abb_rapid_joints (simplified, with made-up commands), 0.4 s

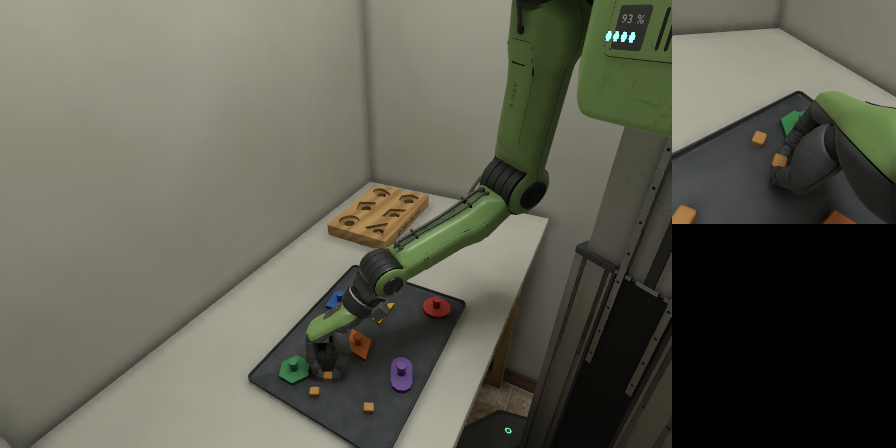R joints -9 6 83 -33 38, 437 -196 20, 16 28 -95, 88 -48 0, 4, tips 15 33 124, 16 61 125, 7 44 68, -10 40 60. Torso joints 882. Base. Camera 550 264 632, -28 -81 -52, -92 38 -9
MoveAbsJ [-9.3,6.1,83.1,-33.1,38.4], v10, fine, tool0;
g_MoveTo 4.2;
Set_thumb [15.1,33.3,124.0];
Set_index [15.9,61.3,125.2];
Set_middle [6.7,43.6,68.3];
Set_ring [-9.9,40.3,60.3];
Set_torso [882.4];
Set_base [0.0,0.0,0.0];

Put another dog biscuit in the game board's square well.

MoveAbsJ [-14.4,8.7,89.6,-29.5,41.2], v80, fine, tool0;
g_MoveTo 0.0;
Set_thumb [15.9,43.1,121.3];
Set_index [17.4,51.2,122.1];
Set_middle [6.7,43.7,63.9];
Set_ring [-9.9,41.3,57.3];
